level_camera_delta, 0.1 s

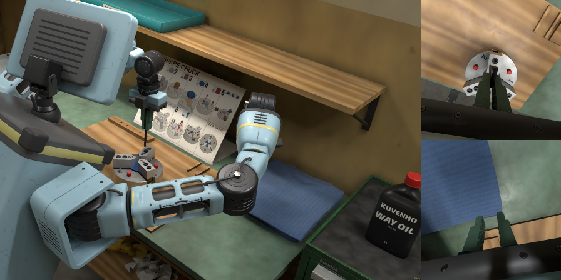R 203 731 1118, 0 100 -1, -65 0 -76, 22. L -127 696 1254, 0 100 0, 88 0 -47, 6. Base. Camera 893, 6 50 86, 99 -11 0

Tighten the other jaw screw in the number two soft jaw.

R500500500 L499500500500447500494 B500500500
